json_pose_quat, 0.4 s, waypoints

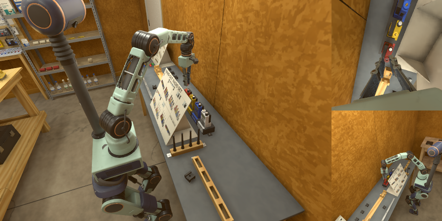R 506 329 1028, 0 0 -100, -84 -54 0, 18. Base. Camera 113 -617 1590, 19 77 -61, 95 -30 -9
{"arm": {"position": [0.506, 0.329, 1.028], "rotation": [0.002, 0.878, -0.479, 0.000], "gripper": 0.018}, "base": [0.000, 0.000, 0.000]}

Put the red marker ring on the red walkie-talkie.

{"arm": {"position": [0.506, 0.332, 1.026], "rotation": [-0.001, 0.878, -0.480, -0.001], "gripper": 0.000}}
